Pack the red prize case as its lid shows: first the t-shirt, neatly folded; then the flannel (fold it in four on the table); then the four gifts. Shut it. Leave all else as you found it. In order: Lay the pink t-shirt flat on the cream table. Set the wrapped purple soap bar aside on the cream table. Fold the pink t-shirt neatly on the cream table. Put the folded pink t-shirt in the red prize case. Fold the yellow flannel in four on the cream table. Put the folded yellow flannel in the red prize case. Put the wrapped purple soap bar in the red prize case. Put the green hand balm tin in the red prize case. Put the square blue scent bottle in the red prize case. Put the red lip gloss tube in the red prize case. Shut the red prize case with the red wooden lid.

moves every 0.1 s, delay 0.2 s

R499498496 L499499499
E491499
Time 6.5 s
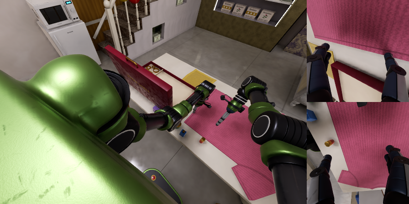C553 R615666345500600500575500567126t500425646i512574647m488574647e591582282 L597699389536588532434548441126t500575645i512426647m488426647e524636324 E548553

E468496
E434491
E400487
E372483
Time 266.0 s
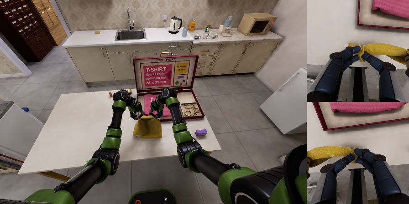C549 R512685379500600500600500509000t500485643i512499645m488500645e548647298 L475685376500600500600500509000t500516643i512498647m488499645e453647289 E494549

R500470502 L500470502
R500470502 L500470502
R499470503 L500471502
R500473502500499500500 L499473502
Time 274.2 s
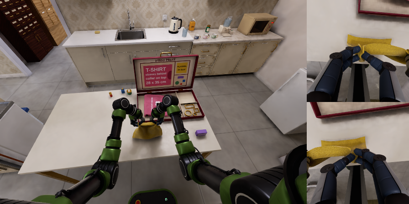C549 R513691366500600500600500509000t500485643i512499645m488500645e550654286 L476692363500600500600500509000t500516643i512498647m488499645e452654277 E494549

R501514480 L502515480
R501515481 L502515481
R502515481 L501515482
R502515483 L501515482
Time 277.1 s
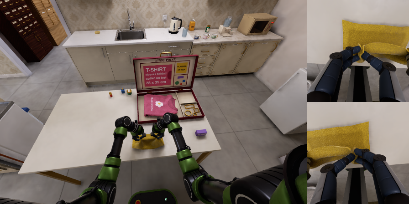C549 R514715352500600500600500509000t500485643i512499645m488500645e554660270 L478715348500600500600500509000t500516643i512498647m488499645e451659260 E494549

R498510511 L498511511
R498511510 L498511511
R498511510 L498511511
R498511510501500500500 L498511510
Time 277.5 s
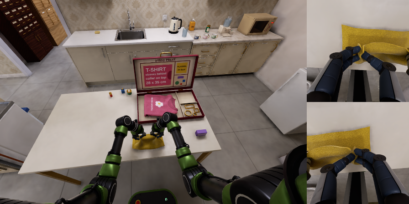C549 R514718355500600500600500509000t500485643i512499645m488500645e553659273 L477718351500600500600500509000t500516643i512498647m488499645e452659263 E494549

R498511510 L498511509
R498511509 L498511509
R498511509 L498511509
R498511508 L499511508
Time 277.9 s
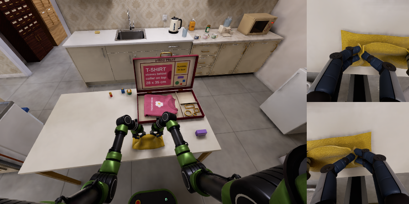C549 R513722358500600500600500509000t500485643i512499645m488500645e552658276 L477722354500600500600500509000t500516643i512498647m488499645e452658267 E494549

R499510507 L499510507
R499509506 L499509506
R499508506 L499508506
R499508505 L499508505
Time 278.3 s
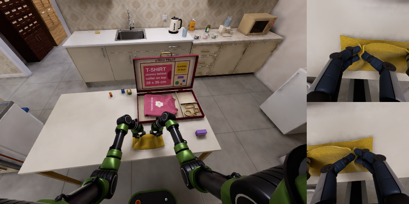C549 R512725361500600500600500509000t500485643i512499645m488500645e551657279 L476725357500600500600500509000t500516643i512498647m488499645e452656270 E494549

R499507504 L499507505
R499507504 L499506504
R499506504 L499506503
hold
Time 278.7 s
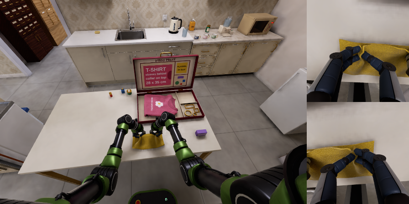C549 R512728363500600500600500509000t500485643i512499645m488500645e551656282 L476728359500600500600500509000t500516643i512498647m488499645e452655273 E494549

hold
L500501500
hold
hold
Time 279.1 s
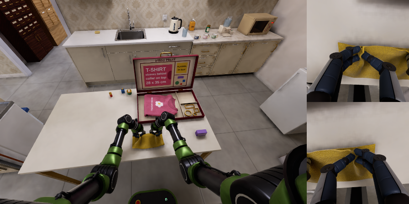C549 R512729364500600500600500510000t500486643i512499645m488499645e550655283 L476730360500600500600500509000t500516643i512498647m488499645e452655274 E494549

hold
R500502499 L500501499
R500503499 L501502500
R499504500 L501503500
R499504500 L501503500
R498504501 L501504500
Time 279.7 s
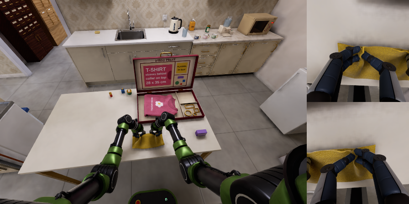C549 R512730364500600500600500509000t500486643i512499645m488499645e550655284 L476730360500600500600500509000t500516643i512498647m488499645e452655274 E494549

L501504500
R499503500
hold
hold
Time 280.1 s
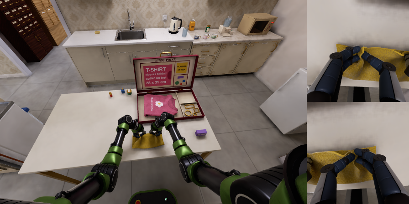C549 R511731365500600500600500509000t500486643i512499645m488499645e550655285 L476731361500600500600500509000t500516643i512498647m488499645e452654275 E494549

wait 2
R501500499t500523488i500483490m500484490 L499501499t500476488i500521487m500518489
R502500499t500513494i500495496m500496496 L498501499t500486494i500509493m500506495
R503501499t500495500i500516501m500517501 L497501499t500504500i500487499m500485500
R503501500t500484502i500528502m500529502 L497501499t500515502i500476500m500474501
R504500500t500480503i500529502m500530503 L496500498t500518503i500475500m500473501
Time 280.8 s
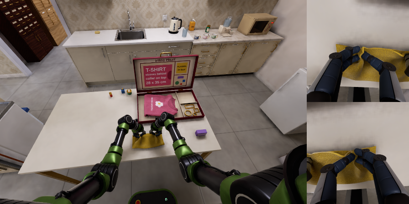C549 R512731365500600500600500509000t500486643i512502645m488502644e550655285 L476732361500600500600500509003t500515643i512495646m488496645e452654276 E494549

R504500500t500480503i500522501m500522501 L496500498t500518503i500478501m500473502
Rt500485502i500513500m500512500 Lt500514502i500489501m500489501
R503500499t500489501i500505500m500507500 L497500499t500510501i500496500m500497500
R503500499i500501500 L497500499m500502500
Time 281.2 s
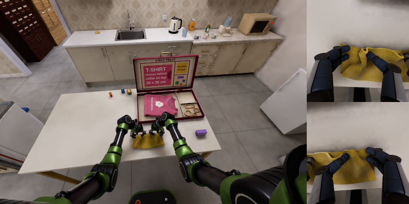C549 R513731365500600500600500510046t500468645i512530647m488531646e550655285 L475732361500600500600500509047t500532645i512470647m488467646e452654275 E494549

R504501499t500502500i500497500m500498500 L497500499t500498500i500502500
R504501499t500512498i500492499m500492499 L497500499t500490498i500506499m500504499
R504501499t500521495i500487497m500485497 L496500499t500483496i500510498m500508498
R504500499t500524493i500484496m500483496 Lt500482496i500511498m500510498
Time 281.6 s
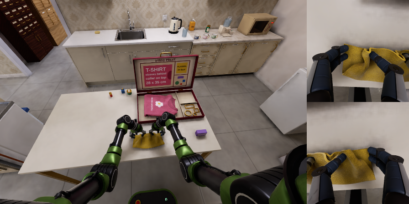C549 R513731365500600500600500510051t500464646i512531647m488533646e550655285 L474731361500600500600500509049t500536646i512470646m488469646e451654275 E494549

R504500500t500515497i500489498m500488498 L496500499t500490498i500507499m500507499
R504499500t500505500i500495500m500495500 L497500499t500496500
R504499500t500499502i500499501 L496500498t500500502i500501501m500501501
R504499500t500499502i500500502m500501502 L496500498t500501501i500499501m500499501
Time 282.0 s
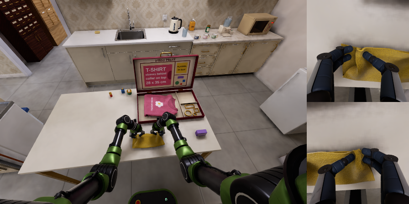C549 R514732365500600500600500509015t500485641i512516644m488517643e551655284 L473732360500600500600500509024t500520642i512481645m488478645e451655275 E494549

R504500499t500498502i500501502 L496500498t500501501
Ri500501501m500502501 L497500499m500499501
Rm500501501 Lt500500501i500499501
Lm500499501
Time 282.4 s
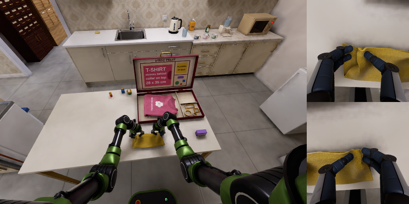C549 R515732365500600500600500509020t500481644i512517646m488518645e551655285 L472732360500600500600500509027t500523644i512480646m488478645e451655275 E494549

Rt500500501
Ri500501500m500501500
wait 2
R501498499t500498500i500502501m500502500 L500498499t500501500i500498500m500499500
R501495499t500491501i500509501m500508501 L499496499t500506500i500492500m500493500
R501492499t500484501i500517501m500516501 L499494499t500512500i500485500m500488500
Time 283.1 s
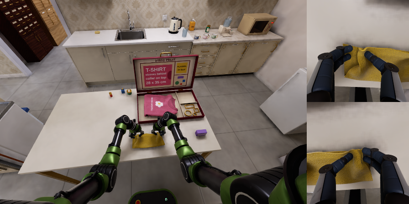C549 R516731365500600500600500509022t500480645i512518646m488519646e551655285 L472731360500600500600500509029t500524645i512479646m488476646e451655275 E494549

R501490499t500483500i500518500m500517500 L499492499t500513500i500485500m500487500
R501490499t500485500 L500490499t500512500
R501490499t500493500 L500489499t500507500
R500490499t500498500 L499488499500498500500t500502500
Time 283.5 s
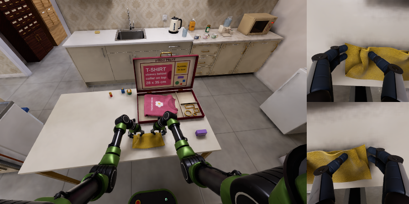C549 R516729365500600500600500509053t500464646i512534647m488534647e552655284 L471730360500600500600500509052t500535645i512466647m488465647e451655274 E494549

R500490499 L499488499500496500500
R500490499 L498487499500494500500
R500491499 L498486498500492500500
R500490499 L497485498500490500500
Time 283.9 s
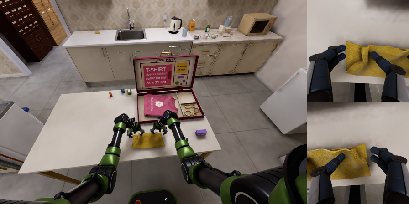C549 R516727365500600500600500509061t500460646i512538647m488538646e552655283 L471727360500600500599500511059t500539645i512463646m488463646e450655273 E494549

R499490498 L496484498500489500500
R497490496 L493483497500488500500
R494490495 L489482496500487500500
R491490492 L484480494500486500500
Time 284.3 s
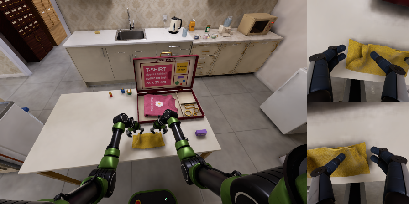C549 R516724365500600500600500509061t500460646i512538647m488538646e552656282 L470722360500600500598500521059t500539645i512463646m488463646e450656271 E494549

R489490491 L480479493500485500500
R487490489 L476478491500485500500
R487491488 L474477491500484500500
R486492488 L472477490500484500500
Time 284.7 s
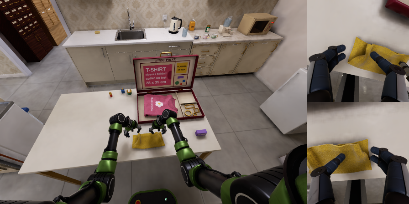C549 R513721363500600500600500510061t500460646i512538647m488538646e551656281 L465717358500600500594500535059t500539645i512463646m488463646e449658266 E494549

R485493488 L471477490500484500500
R485495489 L470477489500484500500
R486496489 L470478488500484501500
R487498490 L470479488500484501500
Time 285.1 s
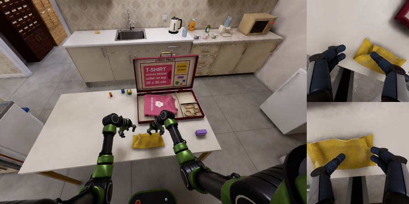C549 R509719360500600500600500509061t500460646i512538647m488538646e551657278 L457710356500600500587500550059t500539645i512463646m488463646e448659262 E494549

R487499491 L469480487500484501500
R487499491 L467480487500485500500
R487500492 L465480486500486500500
R487500492 L463481484500486500500
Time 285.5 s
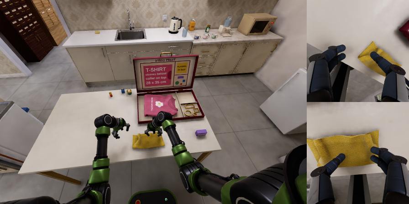C549 R505718357500600500600500509061t500460646i512538647m488538646e550658276 L447703352500600500576500565059t500539645i512463646m488463646e446660256 E494549

R486500492 L462481483500487500500
R486500492 L460481482500488501500
R486501492 L459481481500489501500
R486502493 L457481480500490501500
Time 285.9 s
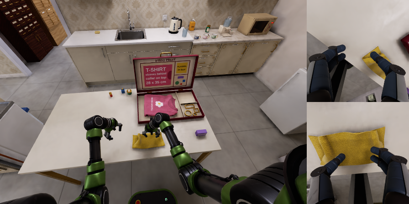C549 R501718355500600500600500509061t500460646i512538647m488538646e549658276 L437698348501600500567500574059t500539645i512463646m488463646e446661254 E494549

R486502493 L458482481500491500500
R490501495 L468486485
hold
hold
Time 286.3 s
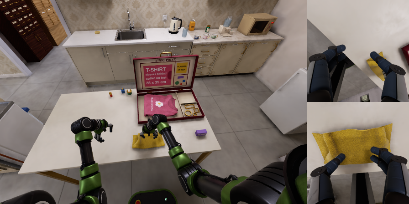C549 R497719353500600500600500509061t500460646i512538647m488538646e548658275 L424693343500600500559499581059t500539645i512463646m488463646e444661251 E494549

hold
hold
hold
hold
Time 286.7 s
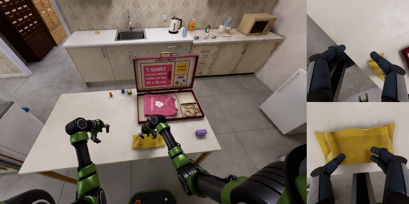C549 R496719353500600500600500509061t500460646i512538647m488538646e548658275 L421691341500600500557500582059t500539645i512463646m488463646e444661251 E494549

R500507498
R500515498
R501521497
R501522498
R501519498
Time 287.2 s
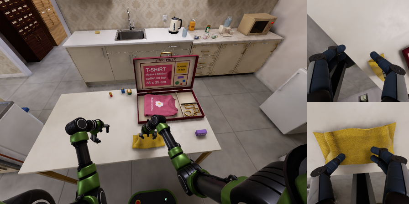C549 R496721352500600500600500509061t500460646i512538647m488538646e548658275 L421691341500600500557500582059t500539645i512463646m488463646e444661251 E494549

R501517498
R501514498
R501512499
R501510499
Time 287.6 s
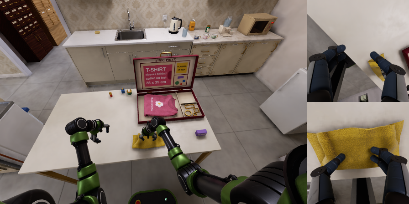C549 R496727352500600500600500509061t500460646i512538647m488538646e548658275 L421691341500600500557500582059t500539645i512463646m488463646e444661251 E494549

R500508499
R500507499
R500505499
hold
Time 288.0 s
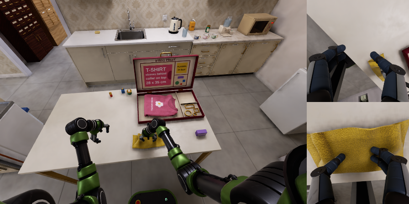C549 R496731352500600500600500509061t500460646i512538646m488538646e548657276 L421691341500600500557500582059t500539645i512463646m488463646e444661251 E494549

R501503499
hold
Rm500499501
hold
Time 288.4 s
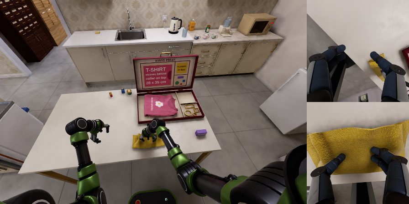C549 R496731352500600500600500509061t500461646i512538646m488538646e547657276 L421691342500600500557500582059t500539645i512463646m488463646e444661252 E494549

Ri500499501
hold
Rt500500499
Rt500504500i500495500m500495500
Rt500505500
Ri500495500m500495500
Rt500505500i500495500m500495500
Rt500505500i500495500m500495500
Rt500505500i500495500m500495500
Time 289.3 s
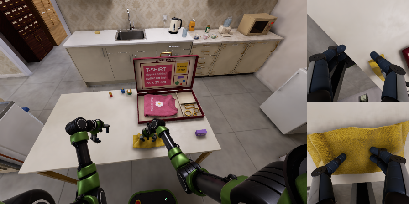C549 R496731352500600500600500509055t500464645i512536647m488536647e547657276 L421691342500600500557500582059t500539645i512463646m488463646e444661252 E494549

Rt500505500i500495500m500495500
Rt500505500i500495500m500495500
Rt500505500i500495500m500495500
Rt500505500i500495500m500495500
Rt500505500i500495500m500495500
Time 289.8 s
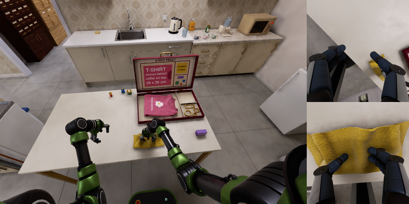C549 R496731353500600501600500509047t500468646i512532647m488532647e547657276 L421691342500600500557500582059t500539645i512463646m488463646e444661251 E494549

Rt500505500i500495500m500494500
Rt500505500i500495500
Rt500505500i500495500m500494500
Rt500505500i500495500m500495500
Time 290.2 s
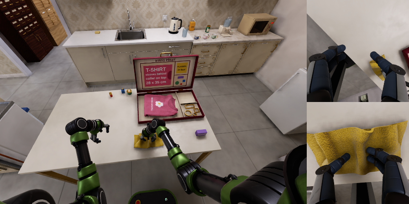C549 R496731353500600501600500509038t500473646i512528647m488528647e547657276 L421691342500600500557500582059t500539645i512463646m488463646e444661251 E494549

Rt500505500i500495500m500494500
Rt500505500i500495500m500494500
Rt500506500i500495500
Rt500506500i500495500m500494500
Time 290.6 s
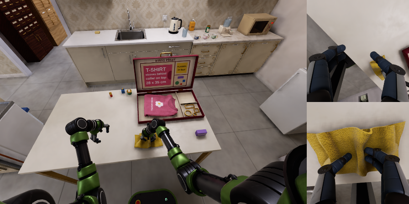C549 R496731353500600501600500509029t500477646i512524647m488523647e547657276 L421691342500600500557500582059t500539645i512463646m488463646e444661251 E494549

Rt500502500i500494500m500494500
Ri500494499m500494499
Rt500500499i500493499m500493499
Ri500493499m500493499
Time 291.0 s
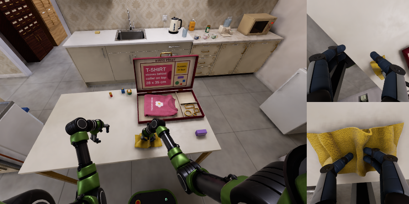C549 R496731353500600501600500509022t500480646i512520647m488518647e547657277 L421691342500600500557500582059t500539645i512463646m488463646e444661252 E494549

hold
Ri500499500m500494500
Rm500495500
Rm500494500
Rm500493499
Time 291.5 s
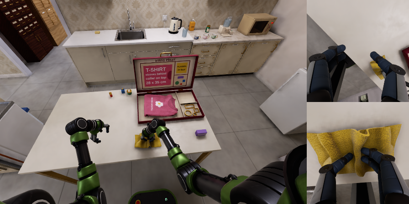C549 R496731353500600501600500509018t500480645i512516647m488514647e547657276 L421691342500600500557500582059t500539645i512463646m488463646e444661251 E494549

Rt500510496i500492497m500491496
Rt500521491i500483494m500483492
Rt500529485i500478490m500478488
Rt500523488
Ri500483492
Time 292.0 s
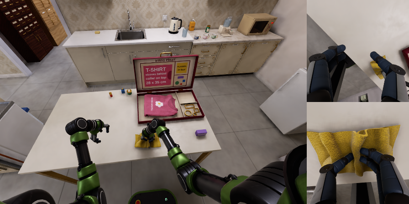C549 R496731352500600500600500510008t500486643i512511645m488509646e547657276 L421691342500600500557500582059t500539645i512463646m488463646e444661251 E494549

Rm500480490
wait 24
R501495498
R501489498
R500483498
R500479499
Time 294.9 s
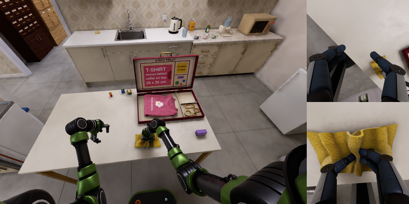C549 R496731352500600500600500509005t500487642i512509644m488509645e547657276 L421691341500600500557500582059t500539645i512463646m488463646e444661251 E494549

R500477499
R500477500
R500477500
R500477500
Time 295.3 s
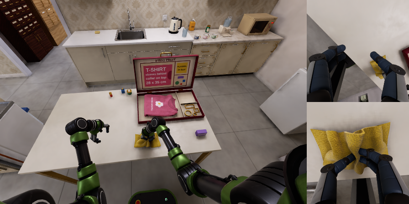C549 R496726352500600500600500509004t500487642i512508644m488509645e548658275 L421691341500600500557500582059t500539645i512463646m488463646e444661251 E494549

R500476499
R499476499
R498475499
R497475500
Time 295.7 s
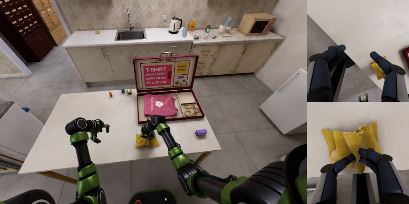C549 R495719352500600500600500509004t500487642i512508644m488509645e548658274 L421691341500600500557500582059t500539645i512463646m488463646e444661251 E494549

R496474500
R496475500
R496477500
R496479500
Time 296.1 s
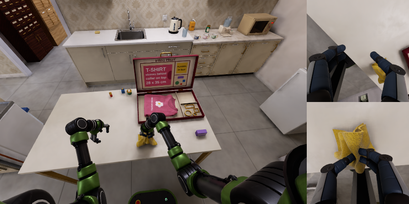C549 R495712352500600500600500509004t500487642i512508644m488509645e548658275 L421691341500600500557500582059t500539645i512463646m488463646e444661251 E494549

R495482499
R495483499
R494485499
R494486500
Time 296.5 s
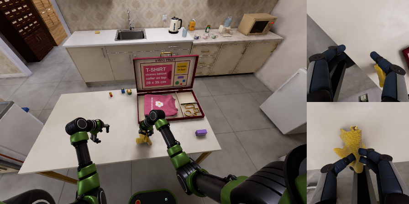C549 R493706352500600500600500509004t500487642i512508644m488509645e547657276 L421691341500600500557500582059t500539645i512463646m488463646e444661251 E494549

R494488500
R494489500
R493491500
R493492500
